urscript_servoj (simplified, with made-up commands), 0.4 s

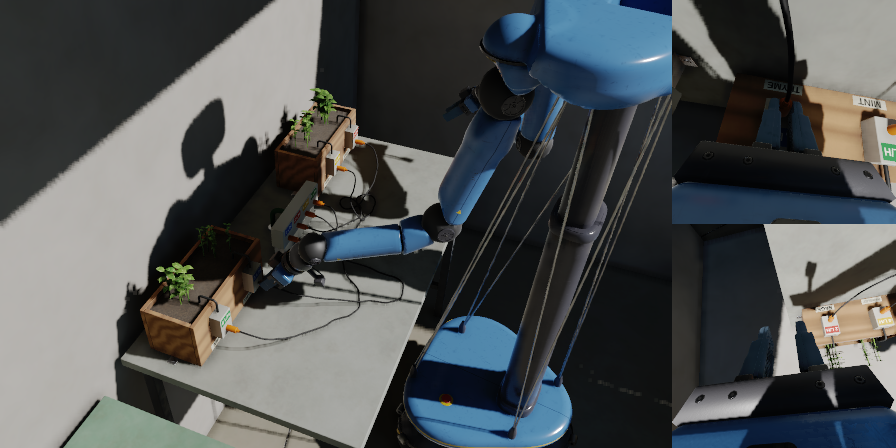R joints 54 -9 109 40 -78 -63, 410 -440 179, 70 9 -70, -13 99 0, 30. L joints 35 9 76 21 -51 -35, 548 465 88, 61 9 -78, -14 99 0, 14. Torso joints 816. Base. Camera -208 1413 1350, 37 -65 -66, -86 -50 1
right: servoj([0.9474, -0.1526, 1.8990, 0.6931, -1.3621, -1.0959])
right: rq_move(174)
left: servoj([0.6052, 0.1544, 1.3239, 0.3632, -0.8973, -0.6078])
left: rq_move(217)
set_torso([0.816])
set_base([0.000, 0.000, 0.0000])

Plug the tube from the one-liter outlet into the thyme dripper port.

right: servoj([0.9302, -0.1452, 1.8886, 0.6825, -1.3517, -1.0834])
left: servoj([0.5862, 0.2110, 1.2330, 0.3977, -0.8178, -0.6268])
left: rq_move(255)
set_base([-0.001, 0.000, 0.0012])
